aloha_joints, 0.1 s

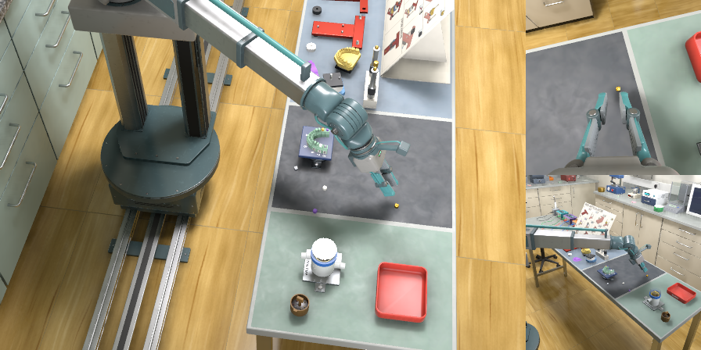R joints -54 87 178 176 14 -58 151, 558 775 920, 12 52 -84, 98 -21 2, 20. Torso joints 661. Base. Camera 1635 642 2367, -59 -10 -80, -15 99 -1
[-0.939, 1.523, 0.178, 0.176, 0.248, -1.007, 2.638, 0.21, 0.661, 0.000, 0.000, 0.000]

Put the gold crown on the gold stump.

[-0.933, 1.492, 0.184, 0.182, 0.315, -0.889, 2.617, 0.21, 0.661, 0.000, 0.000, 0.000]
